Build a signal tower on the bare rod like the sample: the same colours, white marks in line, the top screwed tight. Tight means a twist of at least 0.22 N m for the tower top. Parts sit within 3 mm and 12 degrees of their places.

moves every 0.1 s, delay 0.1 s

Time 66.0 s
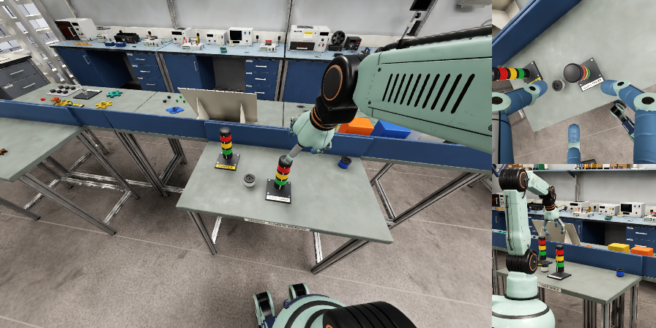C547 R538583343496591542533541415080t500452646i541524647m458524646e551506233

done
